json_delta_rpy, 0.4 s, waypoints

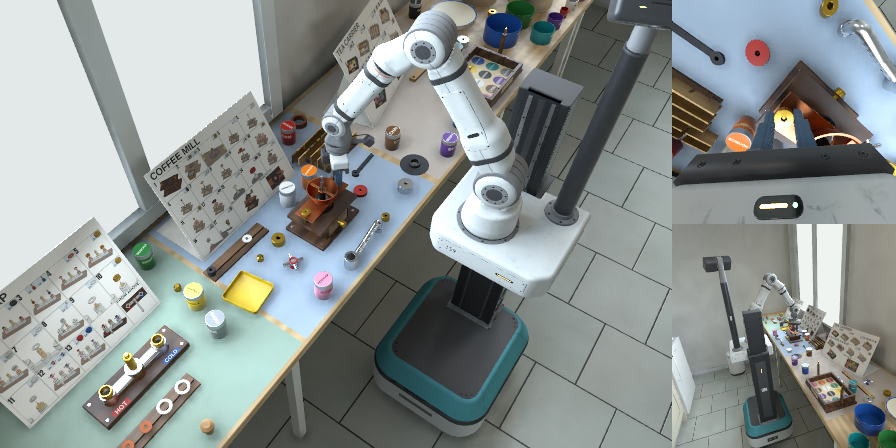R 151 -431 121, 1 0 -100, 71 71 0, 24. Base. Camera 1116 265 1410, -50 -36 -78, -59 81 0

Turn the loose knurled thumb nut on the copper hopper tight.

{"arm": {"position": {"x": -1.7, "y": 1.2, "z": -0.1}, "rotation": {"roll": 0.3, "pitch": 0.2, "yaw": -0.2}, "grip": 0.36}}
